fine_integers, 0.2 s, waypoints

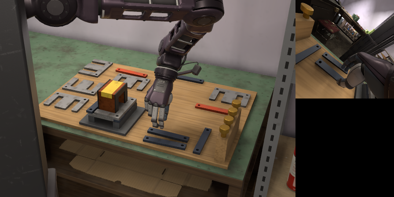R 184 -415 57, 0 0 -100, -84 54 0, 28, tips 12 19 105, 20 59 105, 5 60 105, -8 34 56, -18 33 50. Base. Camera -756 -202 700, 85 -15 -51, -17 -98 1
18430,-41520,5675,15038,-27519,11,2798,1231,1905,10462,1958,5929,10489,494,5997,10476,-843,3389,5598,-1834,3272,4978,0,0,0

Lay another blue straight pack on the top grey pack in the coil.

18388,-41507,5401,15059,-27580,3,2774,1292,1878,10390,1956,5974,10475,493,6003,10473,-845,3393,5630,-1819,3272,4964,-11,5,0
